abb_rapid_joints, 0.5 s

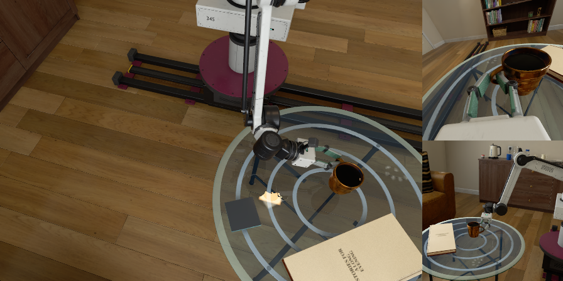R joints -19 74 162 74 84 92, 600 447 99, -22 94 -28, 97 22 0, 16. Torso joints 60. Base. Camera 1132 197 954, -49 -17 -86, -29 96 -3
MoveAbsJ [-19.0,73.8,161.6,73.8,84.3,91.8], vmax, fine, tool0;
g_MoveTo 15.5;
Set_torso [60.2];
Set_base [0.0,0.0,0.0];

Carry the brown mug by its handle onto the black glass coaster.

MoveAbsJ [-10.6,73.9,161.8,74.3,84.5,90.9], vmax, fine, tool0;
g_MoveTo 0.0;
Set_base [0.0,0.2,0.0];
